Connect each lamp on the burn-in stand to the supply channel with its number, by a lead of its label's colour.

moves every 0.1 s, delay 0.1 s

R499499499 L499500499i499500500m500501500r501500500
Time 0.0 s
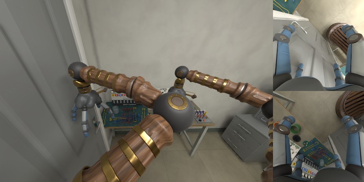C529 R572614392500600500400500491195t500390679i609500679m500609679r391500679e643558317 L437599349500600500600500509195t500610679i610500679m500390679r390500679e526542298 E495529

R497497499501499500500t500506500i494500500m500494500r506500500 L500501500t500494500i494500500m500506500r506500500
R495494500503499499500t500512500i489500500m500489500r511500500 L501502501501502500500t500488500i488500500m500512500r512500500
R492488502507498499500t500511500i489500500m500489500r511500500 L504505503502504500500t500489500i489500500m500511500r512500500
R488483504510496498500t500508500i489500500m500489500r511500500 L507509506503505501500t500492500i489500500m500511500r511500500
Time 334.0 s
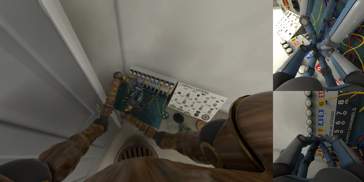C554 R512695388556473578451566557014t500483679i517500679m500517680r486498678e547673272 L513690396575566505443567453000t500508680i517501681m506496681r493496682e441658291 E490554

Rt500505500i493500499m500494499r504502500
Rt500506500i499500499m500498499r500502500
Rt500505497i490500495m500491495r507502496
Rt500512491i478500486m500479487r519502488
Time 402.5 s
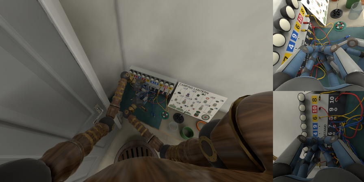C554 R526693380564502577445570544001t500491673i510499673m499511674r490499672e552675252 L528689389574567495523467408008t500515677i513500677m500487678r486499677e451657292 E490554

Lt500505501m500494501
Ri480501487 Lt500500501i502500501r497501502
Rr519501488 Lr497501502
Rm500478485 Lt500499500r496501502
L499498498
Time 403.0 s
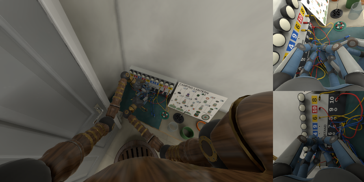C554 R526693380564502577445571544001t500491673i510499673m500511674r490499673e552675252 L528689389574567495523467408022t500521679i521500679m500480679r481499678e451657293 E490554

Rt500511493r519501487 L497496498
L493494499r497502501
L489490500501501500500r497502501
Ri479501486 L487487500502502501500r500501500
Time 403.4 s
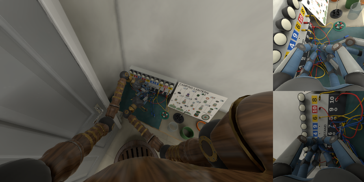C554 R526693380564502577445570544001t500491673i510499674m500511674r491499673e552675252 L526688389574567495523468408022t500521679i521500679m500479679r478500680e450657293 E490554

L488488500505505502500r501499499
L490490500508508503500r502499499
L492492499510510504500
L494493499511511505500
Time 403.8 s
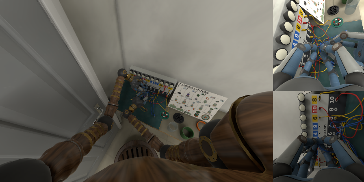C554 R526693380564502577445570544001t500491673i510499674m499511674r490499673e552675252 L521683390571570495516477404022t500521679i521500679m500479679r478500679e449657294 E490554

L495495499511511505500
L495495499512511505500t500499500i499500500
L495495498512512505500r501500500
L495494498511512505500
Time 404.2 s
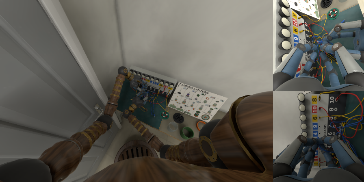C554 R526693380564502577445570544001t500491673i510499674m499511674r490499673e552675252 L519681390565576496499496400021t500520679i521500679m500479679r479500679e447656295 E490554

L495494499512511505500
L495495499512511505500
L496495499511512505500
L496495499511512505500
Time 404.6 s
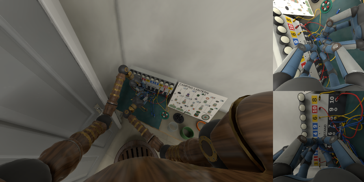C554 R526693380564502577445570544001t500491673i510499674m499511674r490499673e552675252 L516679390558581500481513403021t500520679i520500679m500479679r480500679e446656295 E490554

L495494499512512505500
L494494498512511505500
L495495498512511505500
L495495498512512505500
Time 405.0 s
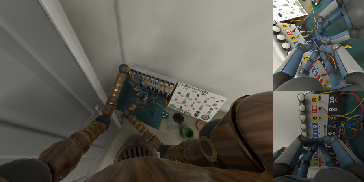C554 R526693380564502577445570544001t500491673i510499674m499511674r490499673e552675252 L514677390552585505463528411021t500520679i520500679m500479679r480500679e445656295 E490554

L495495499512512505500m500501500
L495495499512511505500
L496495498512511505500
L495495498512511505500
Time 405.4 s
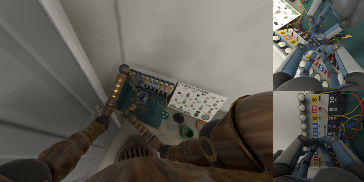C554 R526693380564502577445570544001t500491673i510499674m499511674r490499673e552675252 L512676390547588512445539426020t500520679i520500679m500480679r480500679e443657294 E490554

L495495498511511505500
R500499500 L495495498511512505500
R502500502500498500500 L495495498512512505500
R504500505500496500500 L495495499512511505500
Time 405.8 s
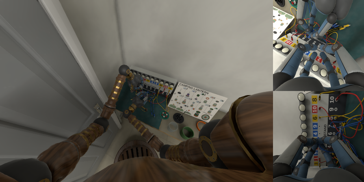C554 R526693381563502577444570544001t500491673i510499674m499511674r490499673e552675252 L509674390543588520430546445020t500520679i520500679m500480679r480500679e441658292 E490554

R507500509500494500500 L496495498511510505500
R510500514501491499500 L495496499510509504500
R513500519501489499500 L497497499508508503500
R514501522501489500500 L498498499505505502500
